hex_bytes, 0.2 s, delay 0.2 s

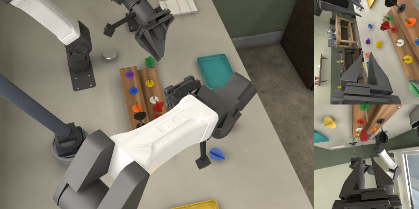R 37 666 456, -48 48 74, -84 -1 -54, 22. L 0 655 621, 59 44 -68, -38 89 24, 18. Camera 810, 0 82 58, 100 0 0

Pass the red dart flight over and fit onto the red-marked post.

done
